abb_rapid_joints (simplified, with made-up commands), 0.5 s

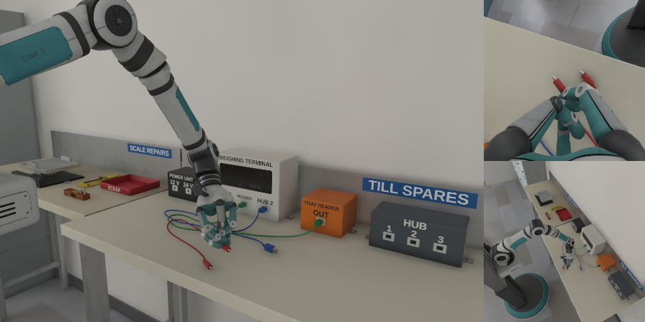R joints 13 57 89 -39 62 -35, 522 -247 51, -42 -48 -77, 50 59 -64, 19, tips 0 31 93, -6 1 129, 8 5 140, -9 8 143, 17 6 112. Torso joints 776. Base. Camera -189 -672 438, 87 45 -21, 46 -89 0
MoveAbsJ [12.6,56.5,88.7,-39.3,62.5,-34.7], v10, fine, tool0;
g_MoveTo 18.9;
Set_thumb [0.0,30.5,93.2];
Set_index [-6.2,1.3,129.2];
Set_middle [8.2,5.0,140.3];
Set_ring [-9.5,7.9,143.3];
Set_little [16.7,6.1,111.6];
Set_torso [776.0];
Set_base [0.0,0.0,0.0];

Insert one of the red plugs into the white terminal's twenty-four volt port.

MoveAbsJ [11.6,55.3,89.0,-39.8,63.6,-36.0], v10, fine, tool0;
g_MoveTo 4.2;
Set_thumb [0.0,28.4,100.7];
Set_index [-18.2,6.1,112.9];
Set_middle [0.6,1.8,135.7];
Set_ring [0.1,0.9,135.9];
Set_little [18.5,6.1,109.5];
Set_base [0.3,0.0,0.0];
